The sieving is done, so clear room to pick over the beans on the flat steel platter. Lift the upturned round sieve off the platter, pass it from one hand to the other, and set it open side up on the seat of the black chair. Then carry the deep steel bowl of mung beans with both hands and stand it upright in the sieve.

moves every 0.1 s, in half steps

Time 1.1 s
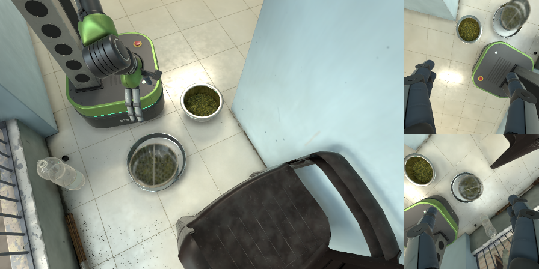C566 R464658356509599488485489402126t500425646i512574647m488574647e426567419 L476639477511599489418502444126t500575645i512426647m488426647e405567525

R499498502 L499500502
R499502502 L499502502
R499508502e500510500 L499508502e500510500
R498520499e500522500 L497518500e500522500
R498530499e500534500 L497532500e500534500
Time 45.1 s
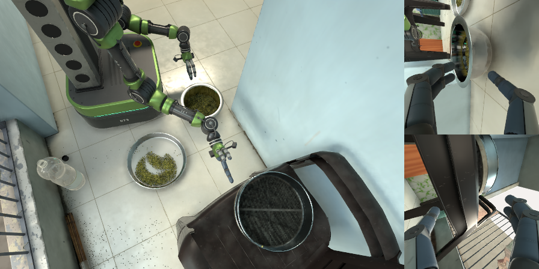C566 R540735321526450418477414545120t500431645i512568646m488568647e446724409 L501788480527547416485588544060t500539646i512462647m488462646e405727526

R539526444484496511500
R546508432
R544498428
R539486434
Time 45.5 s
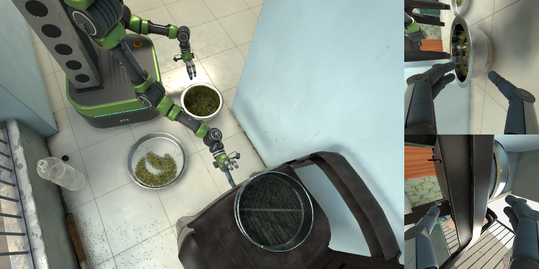C566 R547738312530445422480416551120t500431645i512568646m488568647e457720402 L501788480527547416485588544060t500539646i512462647m488462646e405727526

R533476442
R524464460
R514454475
R507450488
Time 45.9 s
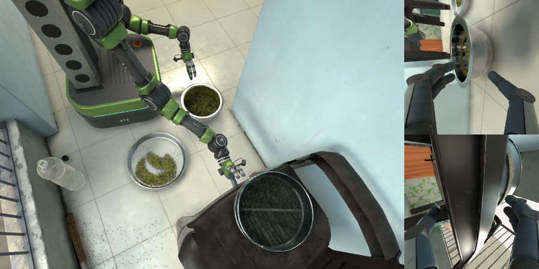C566 R552734303530446422480416551120t500431645i512568646m488568647e463716397 L501788480527547416485588544060t500539646i512462647m488462646e405727526

R504454495
R501468498
hold
hold
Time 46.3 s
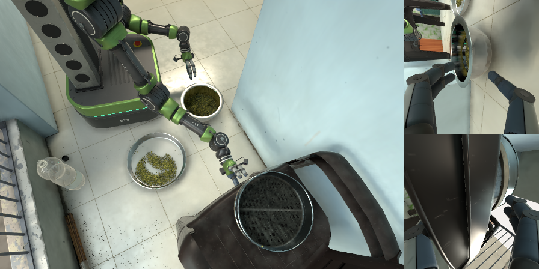C566 R552728303530446422480416550120t500431645i512568646m488568647e461717397 L501788480527547416485588544060t500539646i512462647m488462646e405727526

hold
R498498503t500501500i500499500m500499500
R492496519t500503501i500497501m500498501
R485496536502500501500t500514503i500489502m500490502
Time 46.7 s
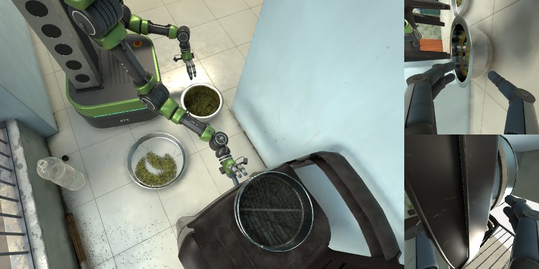C566 R552728304530446422480416550117t500432646i512566647m488566647e461717398 L501788480527547416485588544060t500539646i512462647m488462646e405727526

R477496556t500503500i500498500m500499500
R471494566503500500500t500513503i500490502m500490502
R469492575504500501500t500524502i500484502m500484502
R467492578t500529502i500480502m500480502
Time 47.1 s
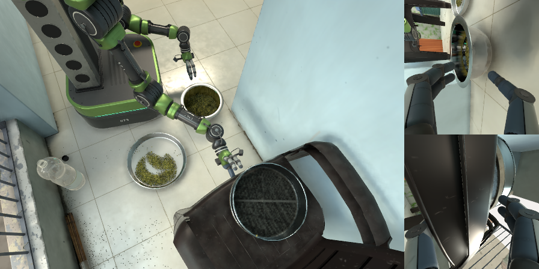C566 R547729315531448421481415549091t500445648i512553649m488553649e453721404 L501788480527547416485588544060t500539646i512462647m488462646e405727526

R468488577504500501500t500522501
R468484577504500501500t500485497i500514497m500513497
R469486575504500501500t500476496
R469490575504500501500t500475495
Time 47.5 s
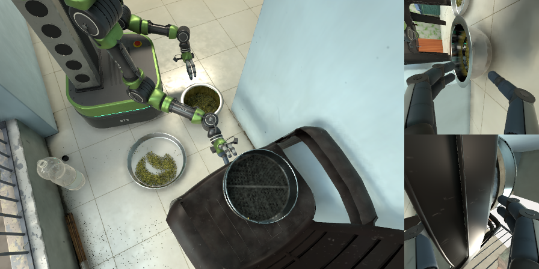C566 R542728327531450419481414547107t500434645i512558648m488558648e444725411 L501788480527547416485588544060t500539646i512462647m488462646e404727526

R469492575504500501500t500487496
R469496575t500495498
R470500568504500501500t500501501
R474500556504500501500t500505502
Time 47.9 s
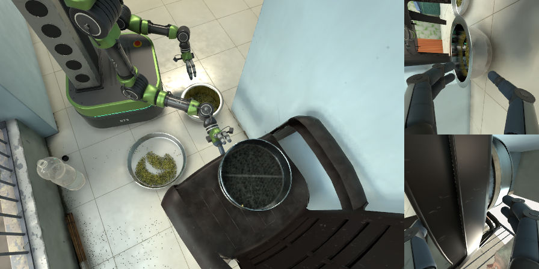C566 R538727339531451419481413545122t500424641i512563646m488562647e436726415 L501788480527547416485588544060t500539646i512462647m488462646e405727526

R482498536t500508503
Rt500510504
R497498508502500501500t500511504
Rt500512504
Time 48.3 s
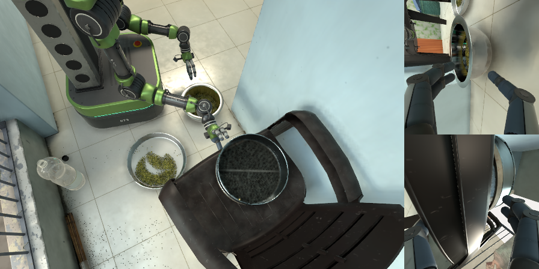C566 R536728342532452418482412544117t500429644i512563646m488562647e433726417 L501788480527547416485588544060t500539646i512462647m488462646e405727526

Rt500512503
Rt500512503
Rt500512503
R500492500t500511503
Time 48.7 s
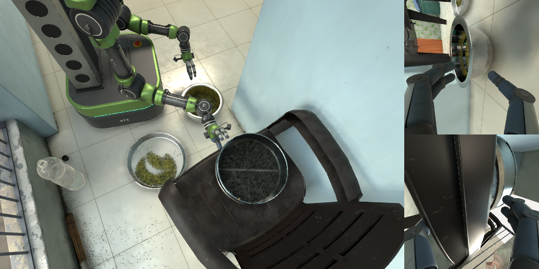C566 R536728342532452418482412544111t500435645i512563646m488562647e433726417 L501788480527547416485588544060t500539646i512462647m488462646e405727526

Rt500510503
Rt500509502
hold
hold
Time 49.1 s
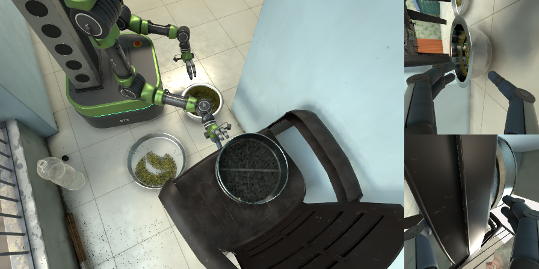C566 R536728342532452418482412544108t500438646i512563646m488562647e433726417 L501788480527547416485588544060t500539646i512462647m488462646e405727526

hold
R489514501510500503500t500503501i500494500m500495500
R478534503521500509500t500500501i500487500m500488500
R455556508535500514500t500499500
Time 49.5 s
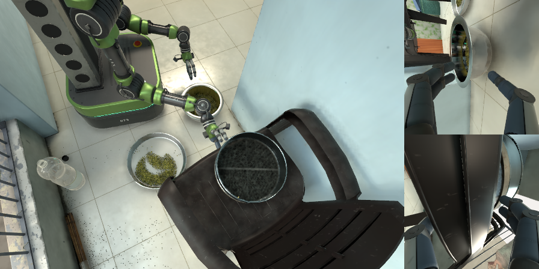C566 R535731343533459415484409538099t500439646i512555646m488556647e431726417 L501788480527547416485589544060t500539646i512462647m488462646e405726526

R439570516542498520500i500488500m500488500
R430574534543496529500t500498499i500488500m500488500
R435572551533490539500t500502500i500497500m500498500
R459566569515480549500t500515501i500491500m500492500
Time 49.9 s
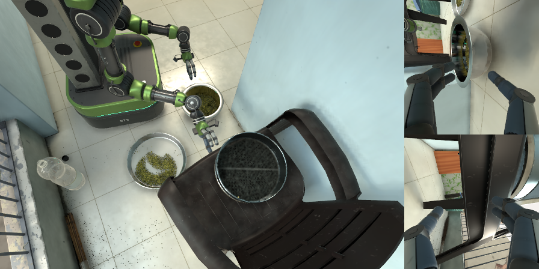C566 R524744348540485410500401517090t500438646i512545646m488546647e420726420 L501788480527547416485589544060t500539646i512462647m488462646e405727526

R481558579497472556500t500507500i500497500m500496500
R499552586483464558500t500510499
R505548588477462558500t500509499
R508546587474458556500t500510499
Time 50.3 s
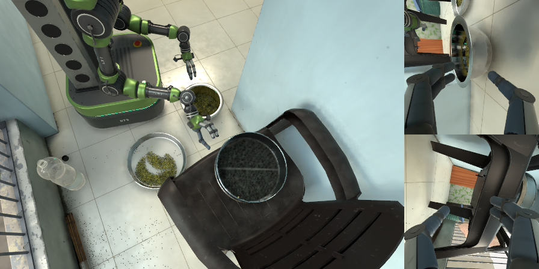C566 R524753363561495421528408527073t500452646i512541646m488542647e411725420 L501788480527547416485589544060t500539646i512462647m488462646e405727526

R508544585474456556500t500507500i500493500m500493499
R507542582474454556500t500517498i500484498m500484498
R506542581475454554500t500504500i500497500m500497500
R506540581475454554500t500499500i500505500m500505500
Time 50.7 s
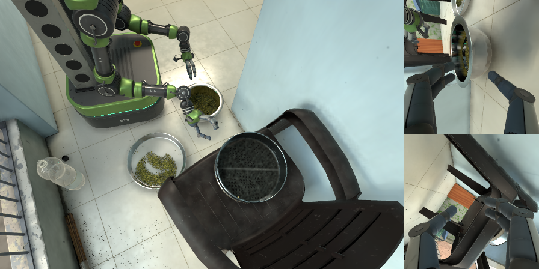C566 R526760377579508439545425549052t500463645i512533646m488533646e407725418 L501788480527547416485589544060t500539646i512462647m488462646e405727526

R507540579477452553500
R507542576479450552500m500506500
R506542573481448551500
R506542571481446551500
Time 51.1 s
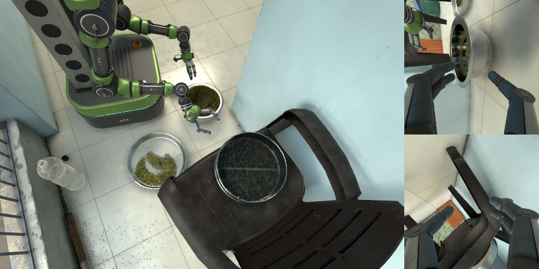C566 R528768390588527461548447570065t500458645i512540646m488540646e404724416 L501788480527547416485589544060t500539646i512462647m488462646e405727526

R504540569482446549500
R504540566483444548500
R501540564486442547500
R499538560486440545500
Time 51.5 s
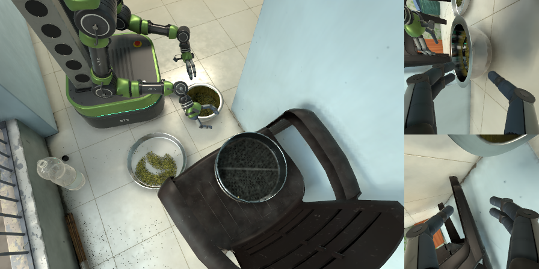C566 R529775402586549486534466587066t500458645i512541646m488540646e403724416 L501788480527547416485589544060t500539646i512462647m488462646e405727526

R497534556486440545500
R497530553484438541500
R496526548483436538500
R495522542484434533500
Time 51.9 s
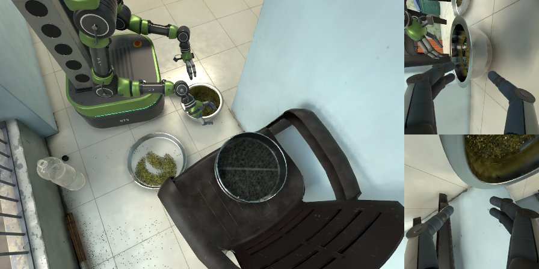C566 R528781411573568509508479597066t500458645i512541646m488540646e404724417 L501788480527547416485589544060t500539646i512462647m488462646e405727526

R496518535484432531500
R496512525482432524500
R498508516480436520500
R498504509482446514500
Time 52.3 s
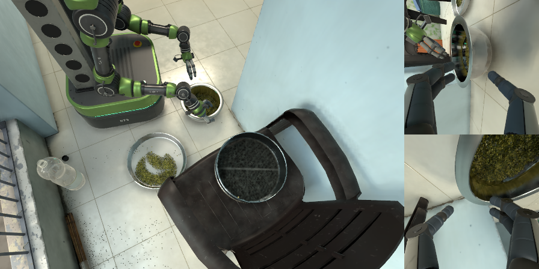C566 R527784416556579526473488596066t500458645i512541646m488540646e406724418 L501788480527547416485589544060t500539646i512462647m488462646e405727526

R500502503485458509500
R500500500491474505500
hold
hold
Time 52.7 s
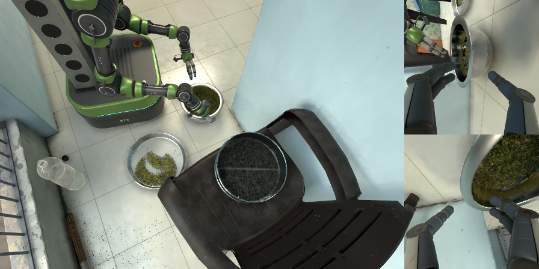C566 R527784416549582529460491591066t500458645i512541646m488540646e407725419 L501788480527547416485589544060t500539646i512462647m488462646e405727526

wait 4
R500500500 L500500500
L501500498
hold
R500500500
hold
hold
hold
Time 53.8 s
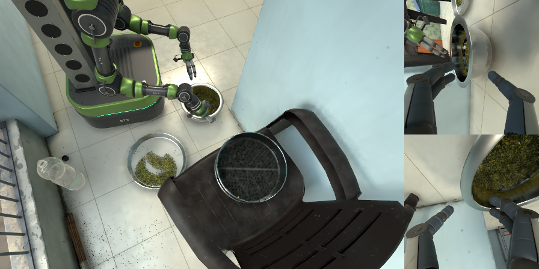C566 R527785416549582529460491591066t500458645i512541646m488540646e408725419 L501788480527547416485589544060t500539646i512462647m488462646e405727526

R497510500t500505500i500495500m500495500 L501502493t500495500i500505500m500505500
R496524502502500501500 L504506485501498498500
R496538502t500505500i500495500 L506510476t500495500i500505500
R497546500t500505500i500495500m500495500 L507514472503496500500t500495500i500505500m500505500
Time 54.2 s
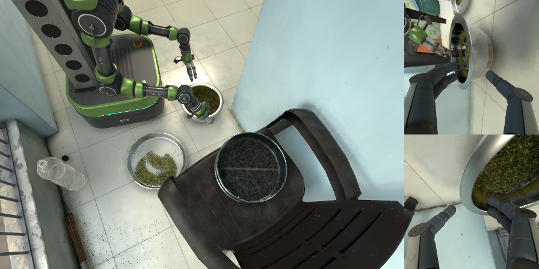C566 R527789416548582530460491591057t500462645i512536646m488536646e408725419 L501789477528547416485588544051t500534646i512467647m488466646e405727526

R497552500t500505500i500495500m500495500 L508516471t500495500i500505500m500505500
R499554502t500505500i500495500 L508514471t500495500i500505500
R496552505t500505500i500495500m500495500 L509514472500498500500t500495500i500505500m500505500
R495546509t500505500i500495500m500495500 L510512475501498498500t500495500i500505500m500505500
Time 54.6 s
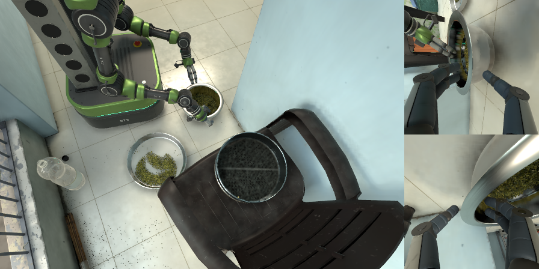C566 R526798417548582530460490591046t500468645i512531646m488531646e410725419 L503792472529548417484588545040t500529646i512472647m488471646e407726525

R494538511t500505500i500495500 L507512478t500495500i500505500
R495528509t500505500i500495500m500495500 L506510482503498500500t500495500i500505500m500505500
R498516506t500505500i500495500m500496500 L504506488t500495500i500505500m500504500
Rt500505500i500496500m500496500 Lt500495500i500505500m500504500
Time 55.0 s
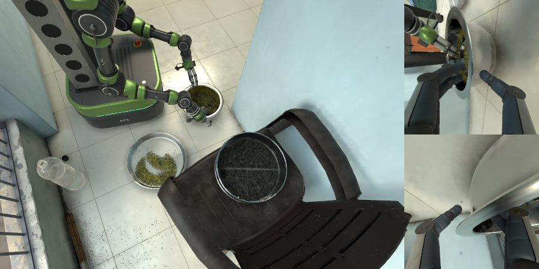C566 R526802418548582530460491591034t500474645i512525646m488526646e411725419 L504793469530548418484587546028t500523646i512478647m488477646e409726524

Rt500505500i500496500m500496500 Lt500495500i500505500m500504500
Rt500505500i500496500m500496500 Lt500495500i500505500m500504500
Rt500505500i500496500m500496500 Lt500495500i500505500m500504500
Rt500505500i500496500m500496500 Lt500495500i500505500m500504500
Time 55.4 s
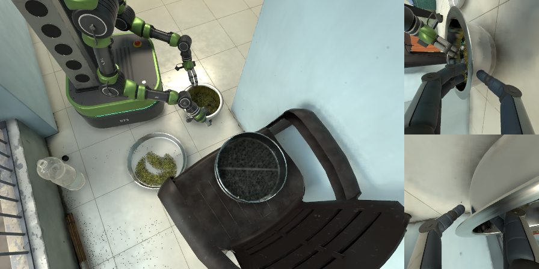C566 R526802418548582530460491591024t500480645i512521646m488522646e411725419 L504794469530549418484587546018t500517646i512483647m488481646e409726524

Rt500505500i500496500m500496500 Lt500495500i500506500m500504500
Rt500505500i500496500m500496500 Lt500495500i500506500m500504500
Rt500505500i500496500m500496500 Lt500495500i500506500m500504500
Rt500505500i500496500m500496500 Lt500495500i500501500m500504500
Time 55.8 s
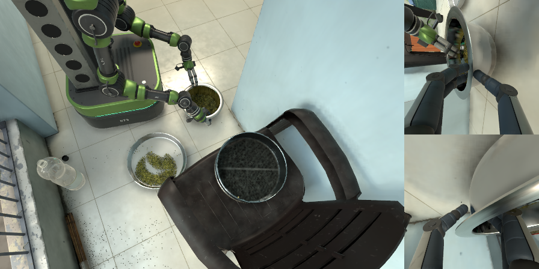C566 R526802418548582530460491591014t500486645i512516646m488517646e411725419 L504793469530549418484587546007t500511646i512488647m488485646e409726524

Rt500505500i500496500m500496500 Lt500495500m500504500
Rt500505500i500496500m500496500 Lt500495500i500500499m500504500
Rt500499500i500496500m500496500 Lm500504500
Ri500496500m500496500 Lt500499499i500502499m500501500
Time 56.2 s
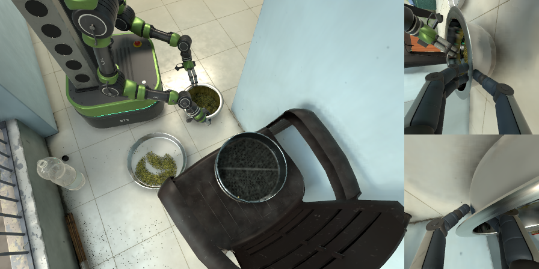C566 R526802418548582530460491591008t500488646i512512646m488513646e411725419 L504793469530549418484587546003t500507646i512487647m488488647e409726524

Ri500496500m500496500 Lt500491496i500509497m500506498
Ri500496500m500496500 Lt500483490i500516494m500512494
Ri500495500m500496500 Lt500478486i500519491m500517491
Rt500501500i500495500m500496500 Lt500479487i500518492
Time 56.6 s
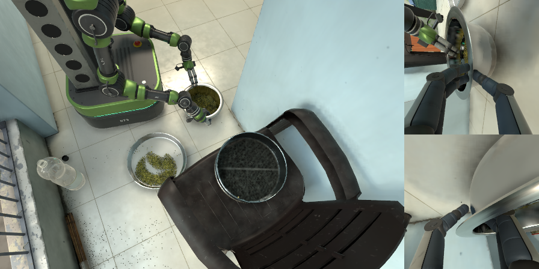C566 R526802418548582530460490591005t500486646i512507647m488509647e411725419 L504793469530548418484588546000t500506645i512489646m488490645e409726524

Ri500496500m500495500 Lm500516493
Rt500503499i500499499m500499499 L500498500500500500500
Rt500509496i500494497m500494497
R501486498t500516492i500488494m500488494 L500486500
R502468497t500521489i500483491m500483491 L501468498500500500500
R506446492i500483491 L505446494498498499500
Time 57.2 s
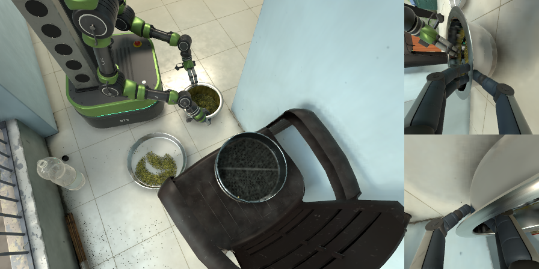C566 R526801418548583530460490591000t500490644i512506646m488507646e410725419 L504792469530548417484588545000t500506645i512490646m488490646e409726525

R510428487i500483491m500483492 L507432488
R515418481 L512422481497498498500
R518412474 L516418477496498499500
R523410467501498498500 L522412469494498498500
